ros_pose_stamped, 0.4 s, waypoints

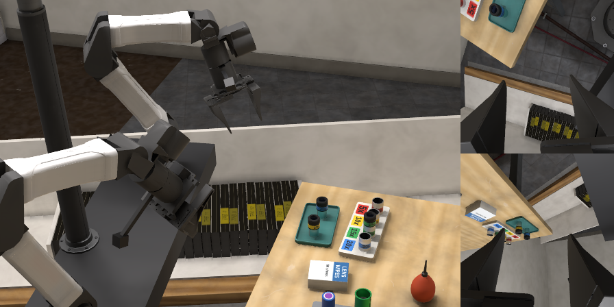R 215 -68 209, 29 51 -81, -81 58 8, 75. L 275 305 228, 33 -9 -94, -85 -46 -25, 75. Camera 620 -1212 1153, -21 81 -54, 98 21 -5
right_pose: {position: {x: 0.2153, y: -0.0678, z: 0.2094}, orientation: {x: -0.423, y: 0.852, z: 0.175, w: 0.256}}
right_gripper: {position: 0.0750}
left_pose: {position: {x: 0.2745, y: 0.3054, z: 0.2279}, orientation: {x: -0.840, y: 0.515, z: -0.165, w: 0.047}}
left_gripper: {position: 0.0750}

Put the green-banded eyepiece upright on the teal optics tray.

right_pose: {position: {x: 0.2154, y: -0.0678, z: 0.2094}, orientation: {x: -0.423, y: 0.852, z: 0.175, w: 0.256}}
left_pose: {position: {x: 0.4002, y: 0.2917, z: 0.2179}, orientation: {x: -0.475, y: 0.855, z: -0.126, w: 0.165}}
